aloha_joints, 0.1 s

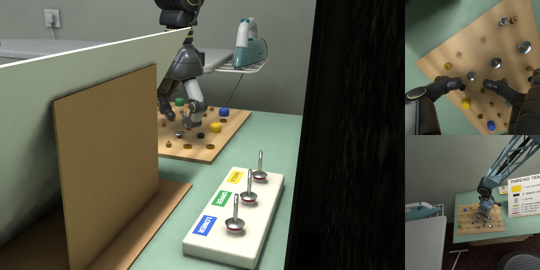R joints 2 46 32 114 -46 33 -78, 603 239 805, 0 -1 -100, -78 63 -1, 41, tips 0 -34 158, 30 125 157, 0 31 160, -30 125 157. Torso joints 496. Camera 843 -566 1077, -21 92 -34, 97 23 2
[0.028, 0.811, 0.561, 1.990, -0.806, 0.577, -1.362, 0.27, 0.000, -0.034, 0.158, 0.030, 0.125, 0.157, 0.000, 0.031, 0.160, -0.030, 0.125, 0.157, 0.496]

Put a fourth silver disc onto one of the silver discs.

[0.022, 0.820, 0.553, 1.987, -0.812, 0.570, -1.356, 0.25, 0.000, -0.031, 0.158, 0.030, 0.124, 0.157, 0.000, 0.029, 0.160, -0.030, 0.125, 0.157, 0.496]
